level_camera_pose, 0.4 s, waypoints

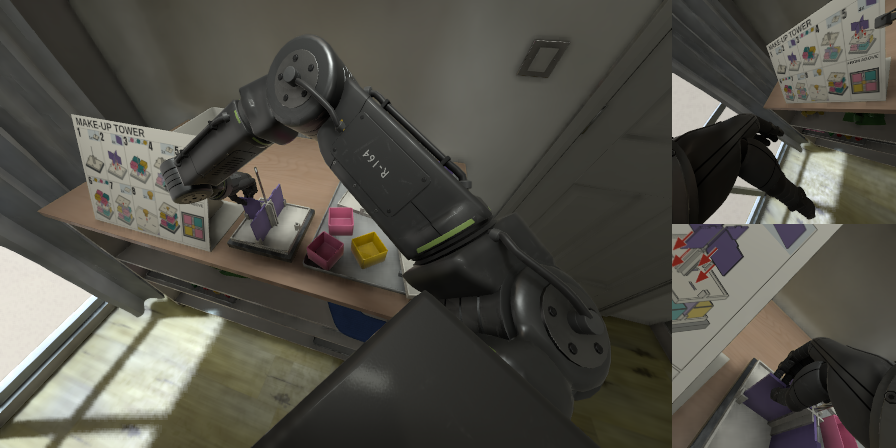R -243 415 450, 6 99 15, 29 -17 94, 9, tips 12 29 104, 20 50 105, 5 50 105, -8 36 48, -18 35 43. L -484 280 115, 0 100 0, 61 0 -79, 81, tips 13 10 103, 18 -89 104, 3 -90 105, -11 -90 102, -24 -88 86. Base. Head -38 49. Camera 527, 0 75 66, 100 0 0
R439604363506599515529483594009t500500500i500500500m500500500r500500500l500500500 L379570279500600500561500421081t500500500i500500500m500500500r500500500l500500500 B500500500 E500500

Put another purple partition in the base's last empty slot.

R440588365506599516526483595015t501497500i500503500m500502500r500498506l501498504
